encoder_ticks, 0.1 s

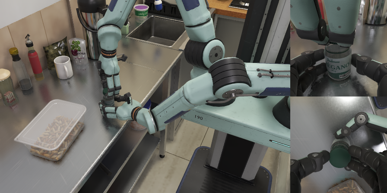R joints 31 -1 -34 134 -31 27 -110, 206 -586 101, 4 -10 -99, 53 84 -7, 33, tips 0 -28 175, 15 27 177, -15 28 177. L joints -52 91 13 80 106 48 -93, 213 -578 34, -30 -92 -24, -95 31 0, 42, tips 0 32 176, 15 -32 178, -15 -33 177. Torso joints 529. Camera 954 -29 811, -69 -35 -63, -45 89 0
2398,2042,1665,3577,1701,2356,801,33,0,-28,175,15,27,177,-15,28,177,1455,3078,2197,2962,3259,2593,985,42,0,32,176,15,-32,178,-15,-33,177,529

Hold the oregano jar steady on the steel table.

2399,2057,1663,3556,1731,2376,649,18,0,-7,168,15,12,172,-15,10,172,1455,3079,2197,2961,3258,2592,987,27,0,8,167,15,-14,172,-15,-13,172,529
